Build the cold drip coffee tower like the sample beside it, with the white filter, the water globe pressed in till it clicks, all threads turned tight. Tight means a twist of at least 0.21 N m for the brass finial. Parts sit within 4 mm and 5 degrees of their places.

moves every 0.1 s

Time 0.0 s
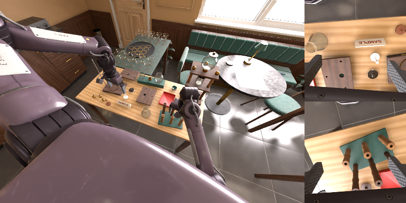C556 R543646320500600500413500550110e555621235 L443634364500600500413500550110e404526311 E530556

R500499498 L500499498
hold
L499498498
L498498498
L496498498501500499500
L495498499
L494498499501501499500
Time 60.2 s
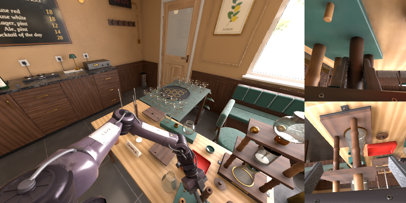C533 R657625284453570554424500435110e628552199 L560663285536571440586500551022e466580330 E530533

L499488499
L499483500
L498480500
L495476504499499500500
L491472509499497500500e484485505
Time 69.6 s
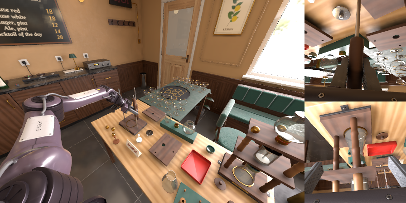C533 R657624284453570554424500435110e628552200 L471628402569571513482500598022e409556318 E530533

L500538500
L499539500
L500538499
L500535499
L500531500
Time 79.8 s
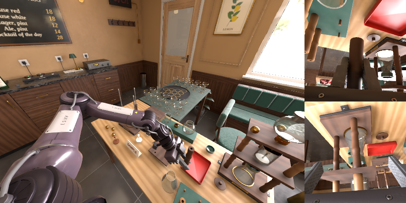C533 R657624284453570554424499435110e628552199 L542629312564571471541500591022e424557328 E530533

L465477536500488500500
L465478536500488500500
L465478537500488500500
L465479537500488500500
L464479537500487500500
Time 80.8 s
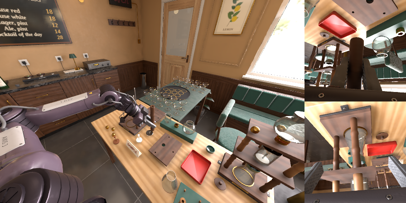C533 R657624284453570554424500435110e628552200 L504606351571570502497500600022e394558302 E530533

L464478537500487501500
L464478537500488501500
L464478537500488500500
L464478537500487500500
L464479537501487500500
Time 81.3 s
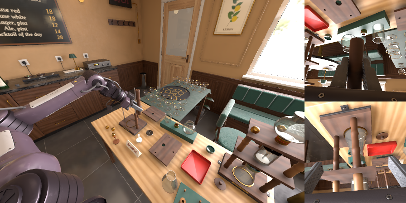C533 R657624284453570554424500435110e628552200 L484594372568571519473501596022e392558299 E530533

L464480537501487500500
L464481538500487500500
L465481539500487501500
L466481540500488501500
L467481540500488500500e513487515
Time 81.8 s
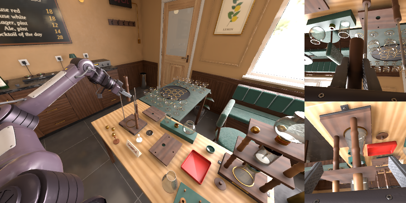C533 R657624284453570554424500435110e628552200 L462582396561571536448501586022e395555304 E530533

L467480541501487500500e515483515
L468480541501487501500
L470481541501487501500
L473484539501488500500
L476489534501490500500
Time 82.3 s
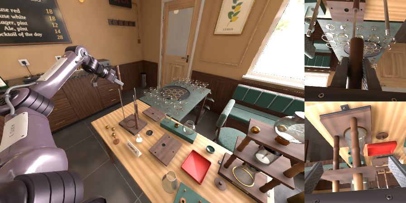C533 R657624284453570554424500435110e628552199 L444572418551570550430501571022e405546313 E530533

L479494529500491501500
L485502521500493501500
L491509513501496501500
L495512506501498500500
L498510501
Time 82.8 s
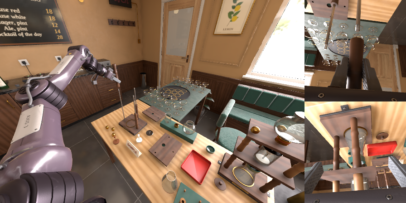C533 R657624283453570554424500435110e628552199 L437574429545571555423500564022e413543319 E530533

L499505499
hold
hold
hold
hold
L500499498
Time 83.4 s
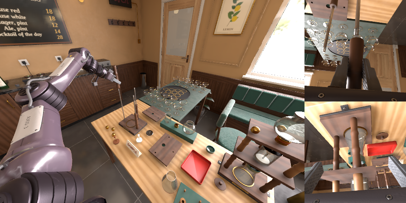C533 R657624283453570554424500435110e628552199 L437576429545570555423500563022e412544318 E530533

L501499497
hold
hold
L501501497
L500504497
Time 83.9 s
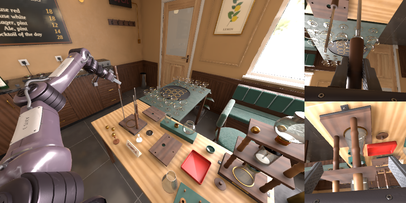C533 R657624283453570554424500435110e628552199 L437576428545571555423500563022e411545318 E530533

L499504498
L500504498
L500505498
L500506498
L500507498
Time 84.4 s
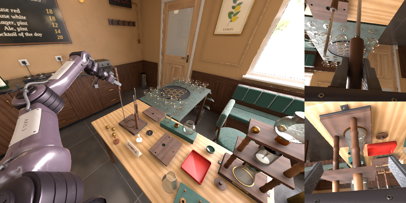C533 R657624284453570554424500435110e628552199 L437579428545570555423500563022e410547317 E530533

L500506499
L500505499
L500505498
hold
hold
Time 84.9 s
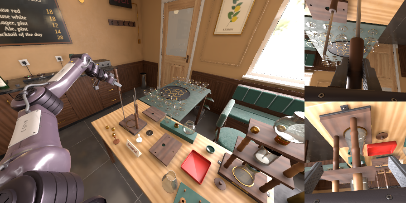C533 R657624284453570554424500435110e628552200 L437581429545570556423499563022e409548317 E530533

hold
L500502497
L500500496
L501500497
L502500498
